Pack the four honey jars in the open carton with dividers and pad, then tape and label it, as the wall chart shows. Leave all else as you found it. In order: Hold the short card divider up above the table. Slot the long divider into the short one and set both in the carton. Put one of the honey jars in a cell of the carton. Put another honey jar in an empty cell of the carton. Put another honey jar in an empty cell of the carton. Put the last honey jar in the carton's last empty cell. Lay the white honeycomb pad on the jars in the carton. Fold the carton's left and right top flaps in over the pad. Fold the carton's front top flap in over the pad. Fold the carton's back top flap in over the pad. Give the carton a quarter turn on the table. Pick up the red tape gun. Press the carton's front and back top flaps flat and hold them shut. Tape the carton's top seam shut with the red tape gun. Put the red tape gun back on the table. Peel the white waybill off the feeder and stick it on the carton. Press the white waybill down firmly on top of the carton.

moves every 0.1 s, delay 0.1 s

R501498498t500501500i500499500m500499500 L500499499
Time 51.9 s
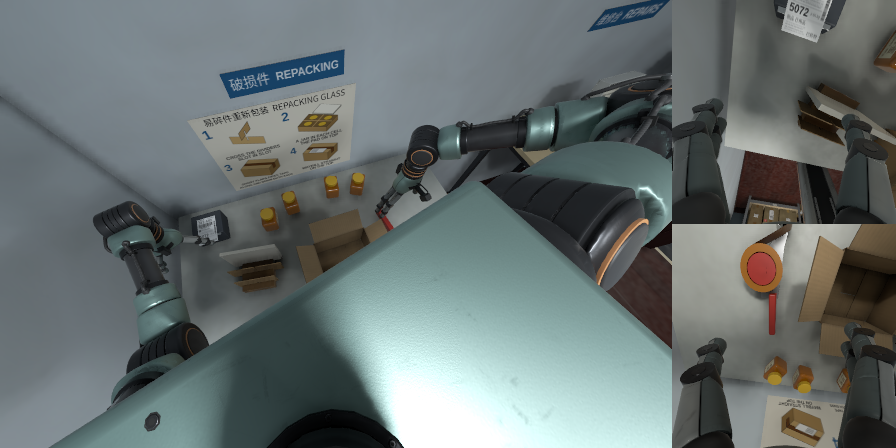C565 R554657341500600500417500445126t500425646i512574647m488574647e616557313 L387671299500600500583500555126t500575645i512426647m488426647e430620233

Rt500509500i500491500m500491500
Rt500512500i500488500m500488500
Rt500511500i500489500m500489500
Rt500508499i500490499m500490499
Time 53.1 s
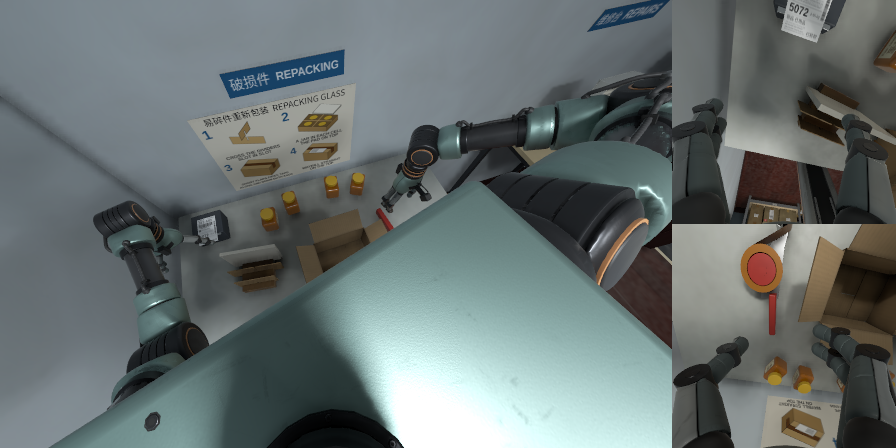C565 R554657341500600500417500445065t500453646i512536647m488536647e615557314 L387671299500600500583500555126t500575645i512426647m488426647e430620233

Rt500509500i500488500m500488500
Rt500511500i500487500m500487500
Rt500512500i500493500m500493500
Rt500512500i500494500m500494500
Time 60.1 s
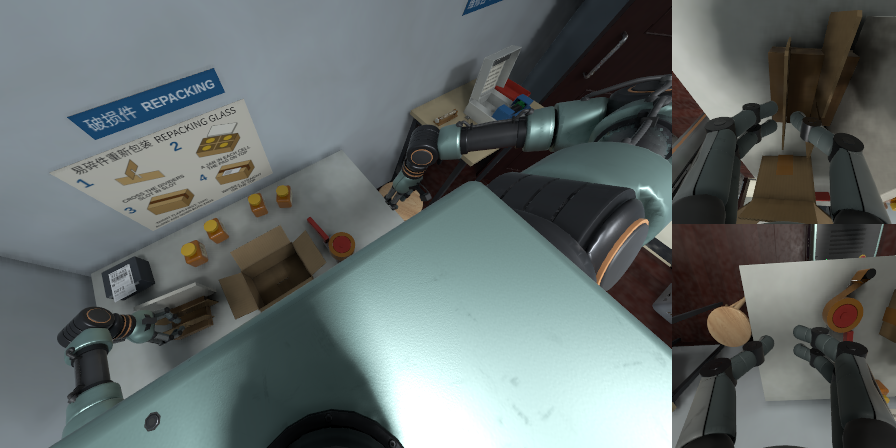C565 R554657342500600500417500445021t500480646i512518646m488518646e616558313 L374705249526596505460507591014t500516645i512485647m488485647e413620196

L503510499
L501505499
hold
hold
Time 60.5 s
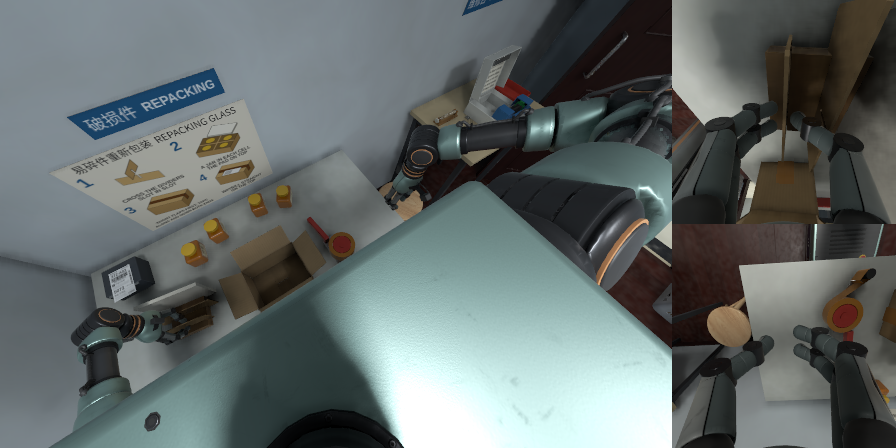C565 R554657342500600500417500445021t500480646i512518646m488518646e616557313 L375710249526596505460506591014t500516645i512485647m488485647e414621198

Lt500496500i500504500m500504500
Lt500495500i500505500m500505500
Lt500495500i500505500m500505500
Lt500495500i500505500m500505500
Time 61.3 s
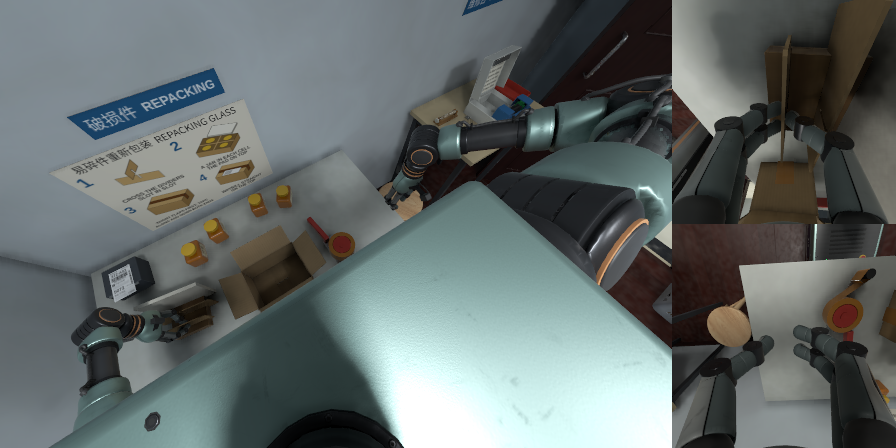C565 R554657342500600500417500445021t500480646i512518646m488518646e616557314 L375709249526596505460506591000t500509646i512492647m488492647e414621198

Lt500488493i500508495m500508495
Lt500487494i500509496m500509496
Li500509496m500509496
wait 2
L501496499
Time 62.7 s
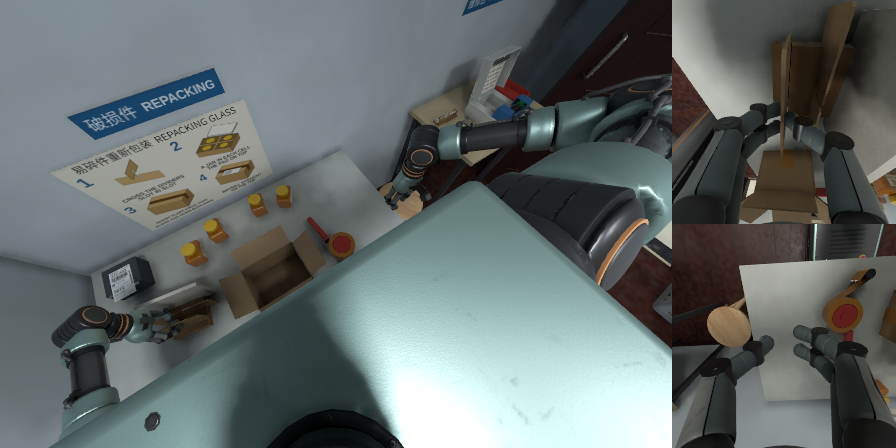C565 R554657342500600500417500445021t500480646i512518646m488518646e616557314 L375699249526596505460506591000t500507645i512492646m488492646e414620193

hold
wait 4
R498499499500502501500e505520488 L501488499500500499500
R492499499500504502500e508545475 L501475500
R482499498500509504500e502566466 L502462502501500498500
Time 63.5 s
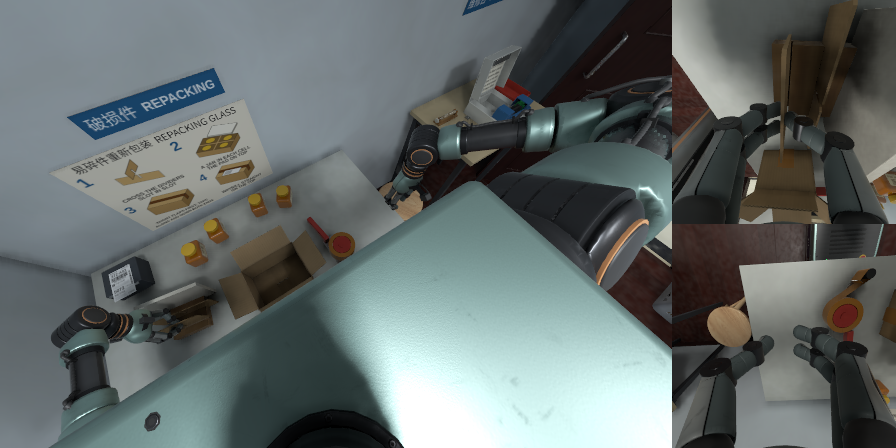C565 R553657342500600500416500445021t500480646i512518646m488518646e617560312 L375698249527596505460507591000t500507645i512492646m488492646e414620192

R474498497500514506500 L504454504502499497500
R466498497500519508500 L508450510503501497500
R460499498499523510500 L512449518504504497500
R456499499497526512500 L518453529504506496500
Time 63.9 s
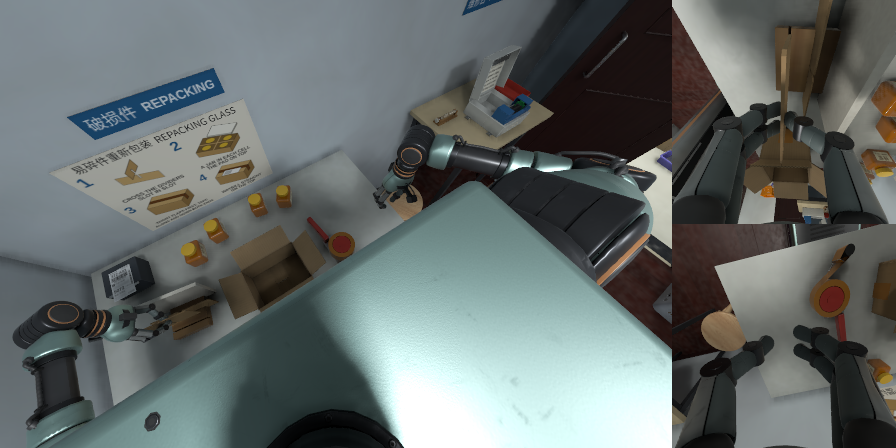C565 R540657341490599500406490466021t500480646i512518646m488518646e612593298 L377678253529595508461505592000t500507645i512492646m488492646e409616187

R457499499496528513500 L524461539504507495500
R461500498495528513500 L530474546504506495500
R463500498494527513500 L533486549503504496500
R464499498492526514500 L534495550502502496500
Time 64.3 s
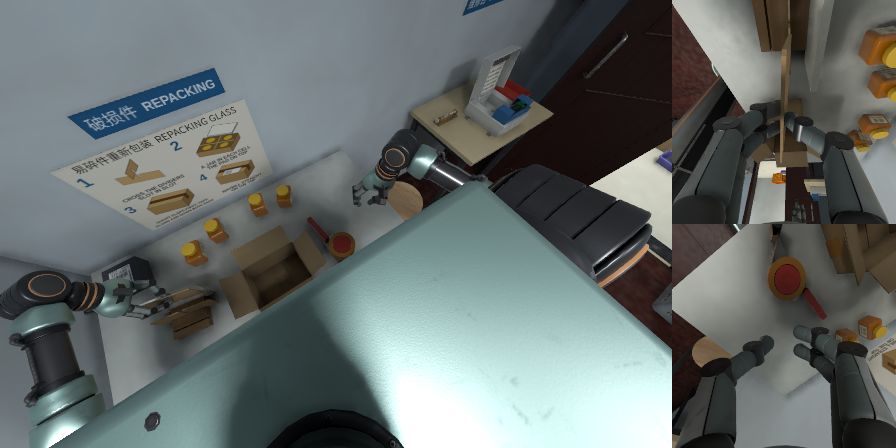C565 R523657341472596501404472507021t500480646i512518646m488518646e600609290 L388663270536593510469502595000t500507645i512492646m488492646e414621202

R464499498491525515500 L534499551501500495500
R463499498489525515500 L535500553501500495500
R463500498488525515500 L535501553500501497500
R462500498486524515500 L534501553501503498500
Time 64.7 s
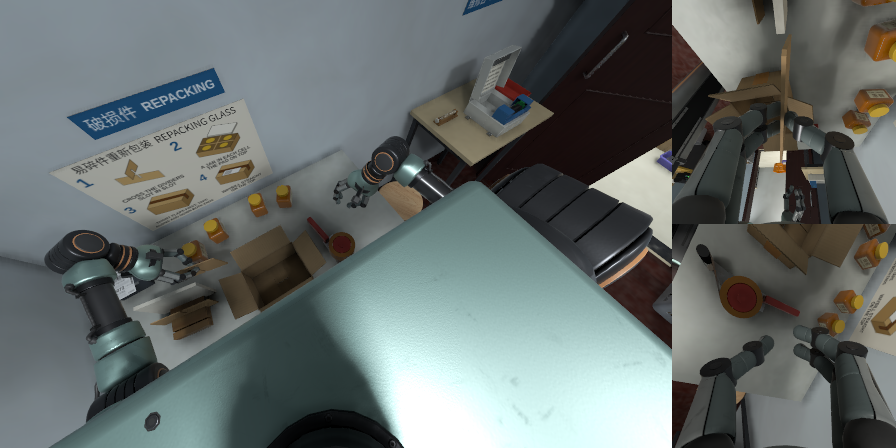C565 R506656340454589501421458544021t500480646i512518646m488518646e590618285 L402663292542590511471502596000t500507645i512492646m488492646e424622224

R462499498485523516500 L534500552501505498500
R461499498484521516500 L534500552502506499500
R460499498483520516500 L534500552502507500500
R456499498481519516500 L534500551502507500500
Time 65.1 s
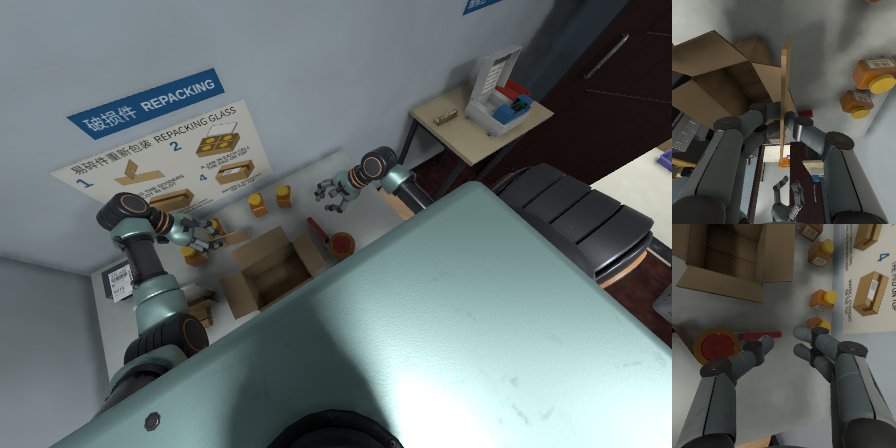C565 R490656339435576501450457576021t500480646i512518646m488518646e577625279 L416664315545589509478502598000t500507645i512492646m488492646e432614244

R455500498481517516500 L530500546501505500500
R451500498480515516500 L525500537501504500500
R450500497480513515500 L517499525501503501500
R455499497483510512500 L509499513
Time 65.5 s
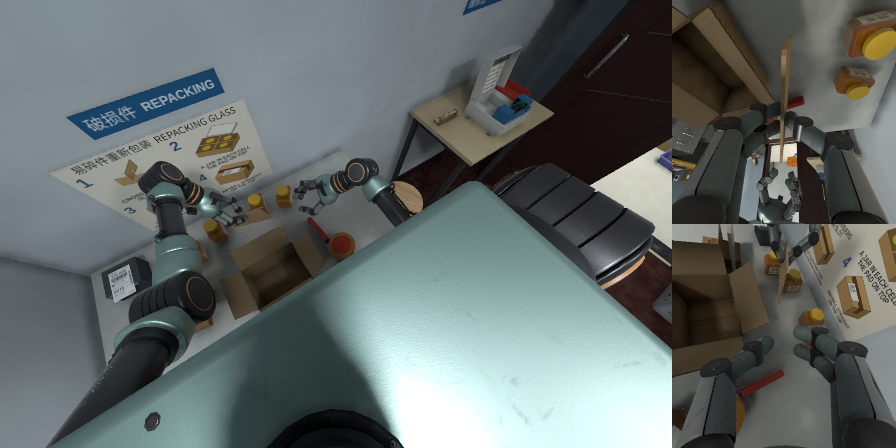C565 R470656339420560498479475594021t500480646i512518646m488518646e560629274 L428664333546589506486501599000t500507645i512492646m488492646e434603258

R467499497489506508500 L503499504
R481498498494503505500
R493498498
hold
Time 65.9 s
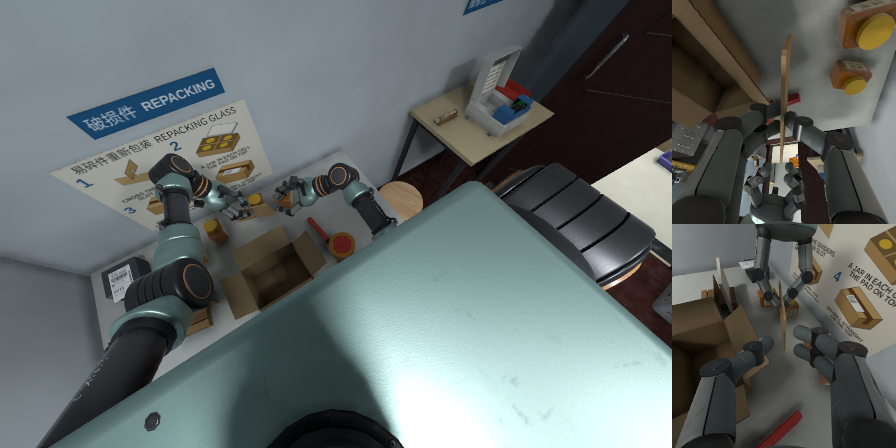C565 R458656338414551497488487599021t500480646i512518646m488518646e553630274 L429664335545589506486500599000t500507645i512492646m488492646e435602259

hold
hold
hold
hold
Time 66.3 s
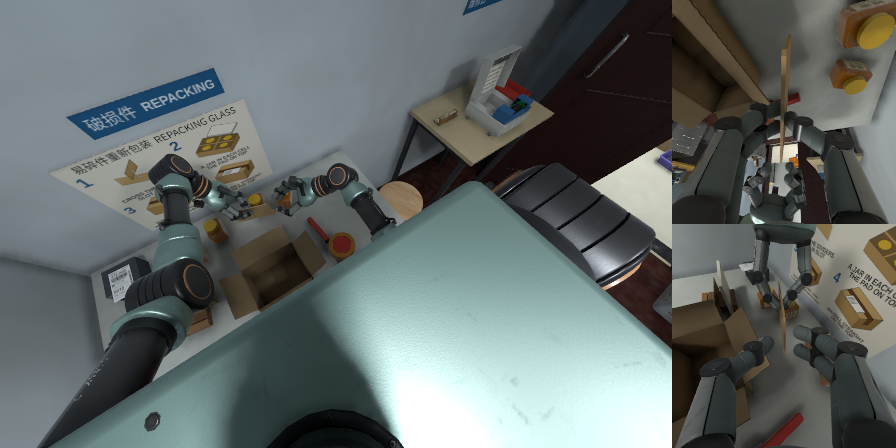C565 R457656338414551496489488599021t500480646i512518646m488518646e552630274 L429664335545589506486500599000t500507645i512492646m488492646e435602259

L500498498
L500498498
hold
R501499498
hold
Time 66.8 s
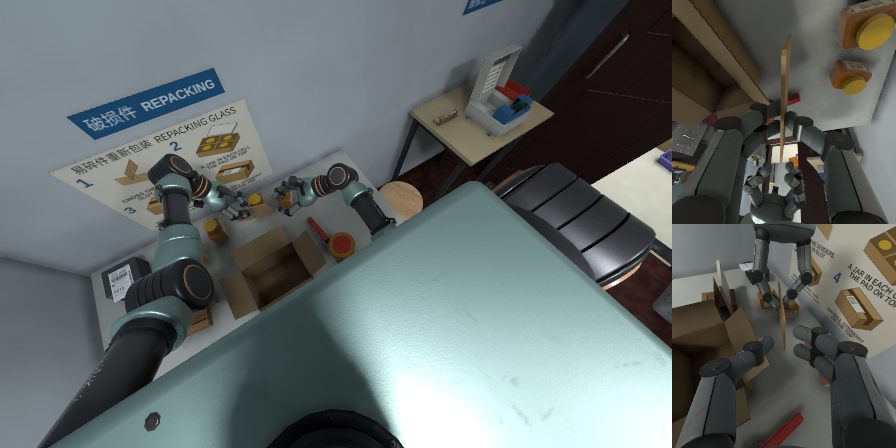C565 R458656338414551497489487599021t500480646i512518646m488518646e552630274 L429664335545589506486500599000t500507645i512492646m488492646e435602259

R500499499
R496500499500500499500
R491503498499500499500
R485506498499500499500
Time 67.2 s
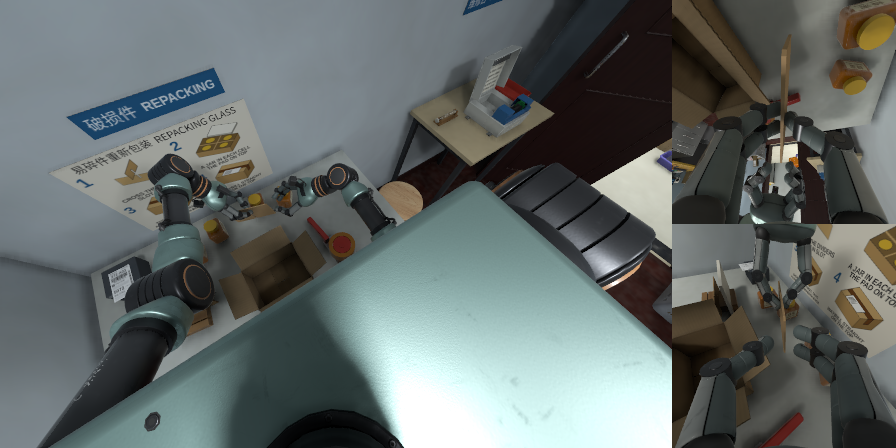C565 R456656338414551496489488599021t500480646i512518646m488518646e550630274 L429664335545589506486500599000t500507645i512492646m488492646e434602259

R481509498499500498500 L500499498
R481509498t500504499i500498500m500498500
R484508498t500503500
R488507498t500504499
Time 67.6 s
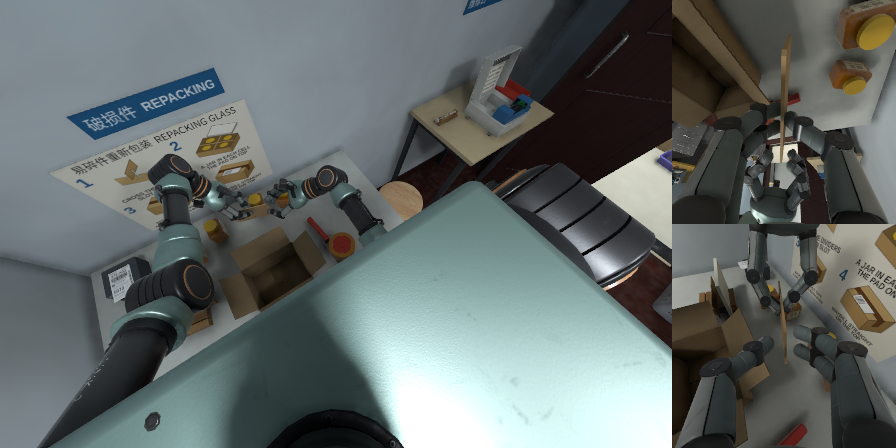C565 R449660338415553496488489599019t500482645i512518646m488518646e543630274 L429664335545589506486500599000t500507645i512492646m488492646e435602259

R490505498t500501500i500498500m500498500
R493504499t500503499
R495503499t500500501
Rt500503499i500498499m500498499
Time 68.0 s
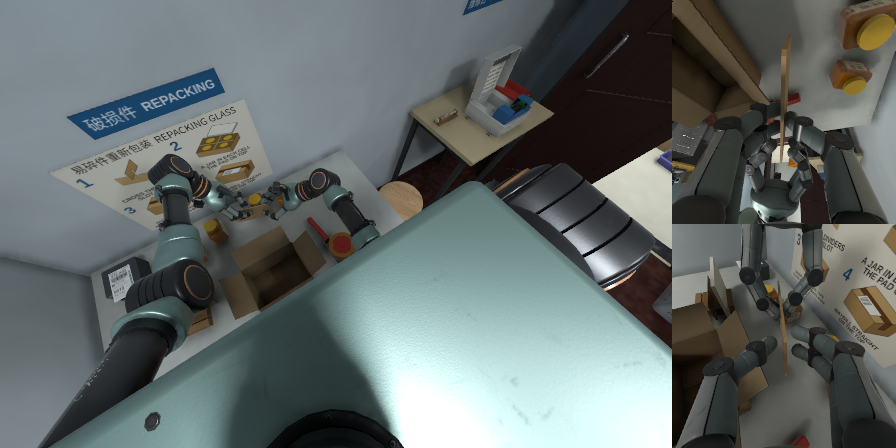C565 R445663337415553496488489599014t500485645i512515646m488515646e539629274 L429664335545589506486500599000t500507645i512492646m488492646e435602259

Rt500499500i500500501m500500501
Rt500499500
Rt500503501i500496501m500496501
Ri500495500m500495500
Rt500504500i500494499m500494499
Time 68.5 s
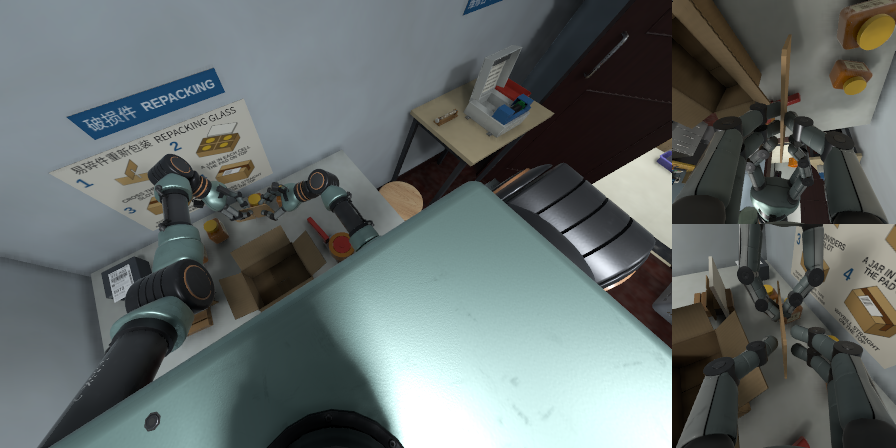C565 R445663337415553496488489599011t500486645i512514647m488514647e539629274 L429664335545589506486500599000t500507645i512492646m488492646e435602259

R500499499t500505500i500494500m500494500
Rt500505500i500494500m500494500
Rt500505500i500495500m500495500
Rt500502499i500498499m500498499
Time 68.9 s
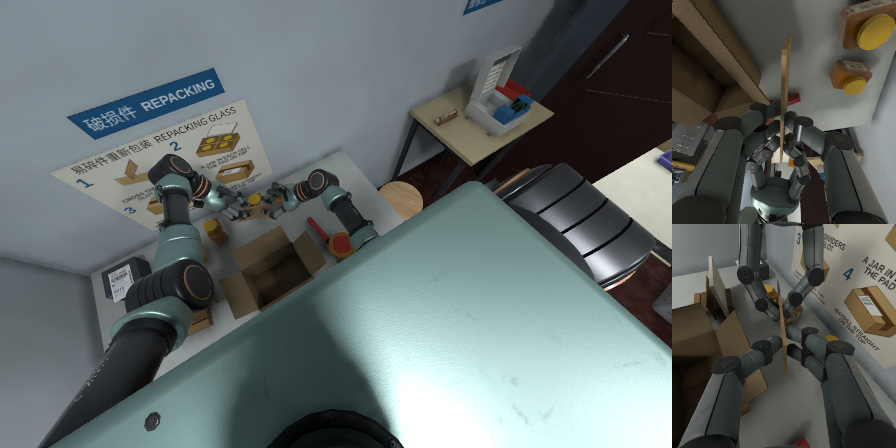C565 R445663337415553496488489599000t500491646i512508648m488508647e539629274 L429664335545589506486500599000t500507645i512492646m488492646e435602259

Rt500507496i500495497m500495497
Rt500512493i500491495m500491495 Lt500494497i500505498m500505498
Rt500513493i500490495m500490495 Lt500499500i500501500m500501500
Lt500502500i500498500m500498500
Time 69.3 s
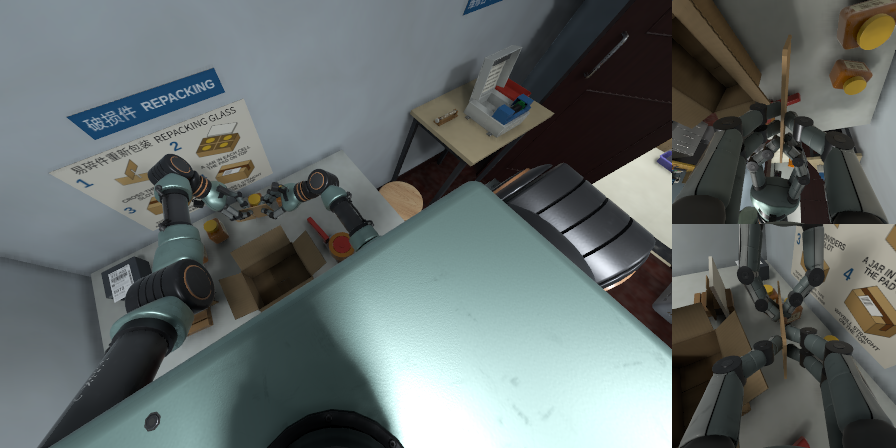C565 R445663337415553496488489599000t500492645i512507646m488507646e539629274 L429664335545589506486500599000t500508645i512492646m488492646e435602259

Rt500512495 Lt500503500i500497500m500497500
Lt500504500i500496500m500496500
Lt500507500i500494500m500494500
hold
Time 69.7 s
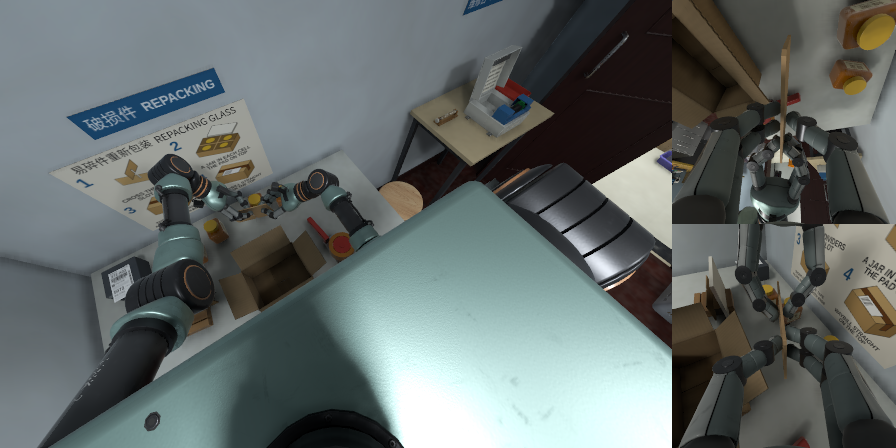C565 R445663337415553496488489599000t500492645i512507646m488507646e539629274 L429664335545589506486500599006t500511645i512488646m488489646e435602259

hold
Lt500502500
hold
L498494498
L493485498
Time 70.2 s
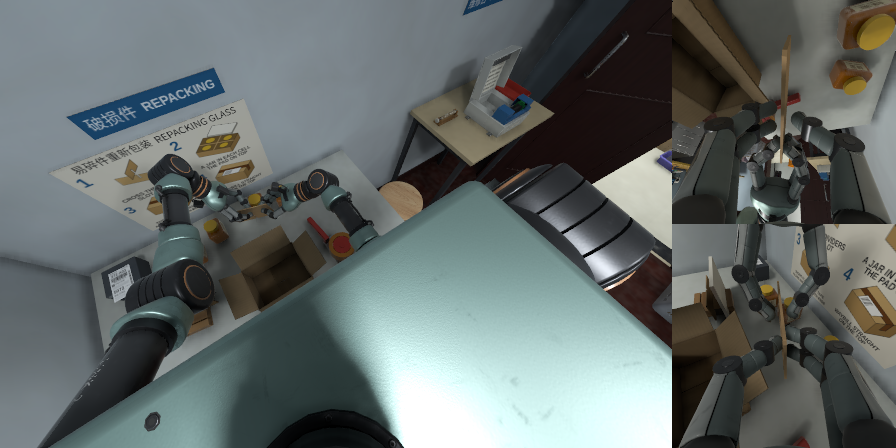C565 R445663337415553496488489599000t500492645i512507646m488507646e539629274 L429664335545589506486500599015t500517645i512484647m488484646e435602259

L489477497
L487472497
L490477497
L495488498
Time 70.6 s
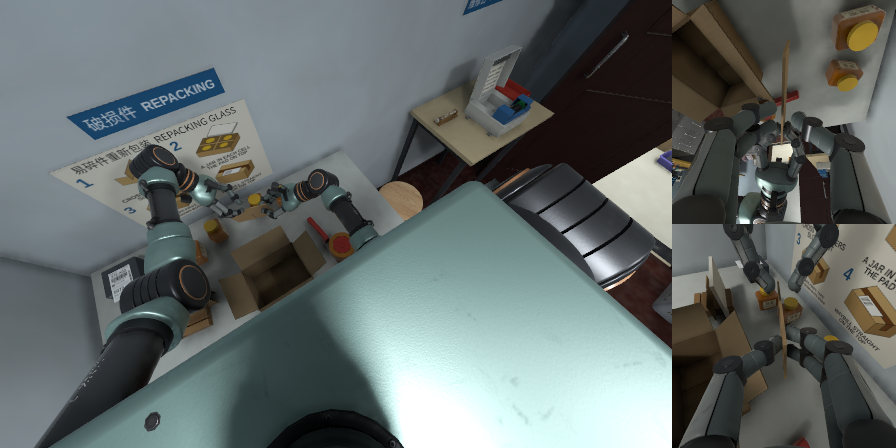C565 R445663337415553496488489599000t500492645i512507646m488507646e539629274 L424655335545589506486500599015t500517645i512484647m488484646e433602259

hold
hold
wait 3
L502499499
hold
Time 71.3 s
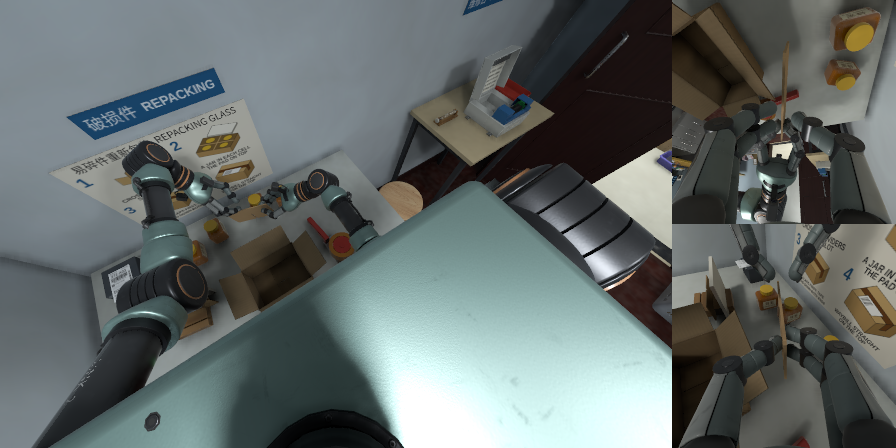C565 R445663337415553496488489599000t500492645i512507646m488507646e539629274 L424653334545589506486500599015t500517645i512484647m488484646e432601259

hold
hold
L496489497501501500500
L491481493503503501500t500499500i500501500
